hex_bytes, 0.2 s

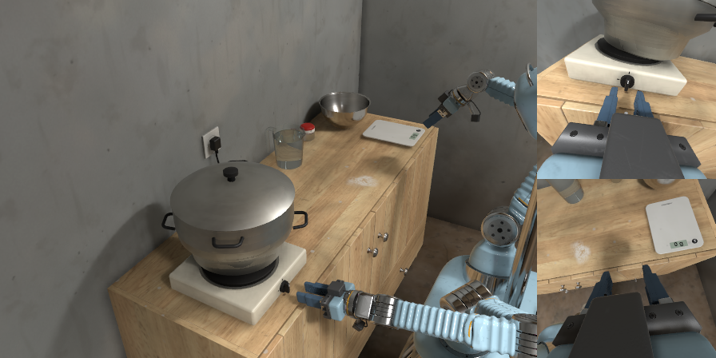R 536 821 1669, -54 77 34, 54 0 84, 56. L 50 968 990, -83 20 52, 53 0 85, 32. Camera 1735, -3 53 85, 100 5 0

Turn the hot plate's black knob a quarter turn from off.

8008008008008008006777B78008DE7FE93F80AA95
